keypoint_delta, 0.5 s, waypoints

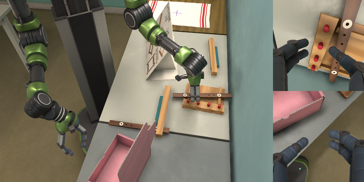R -298 875 464, 17 87 -47, -78 -17 -60, 38, tips 0 -28 145, 12 27 146, -12 27 146. L 219 924 746, 10 98 -19, 12 17 98, 38, tips 0 28 146, 12 -27 147, -12 -27 147. Base. Camera 1008, -5 76 65, 100 6 0

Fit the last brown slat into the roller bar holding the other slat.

R501500500503501502496499497t500500500i500500500m500500500 L607515527472496536479514543t500500500i500500499m500500500 B500500500
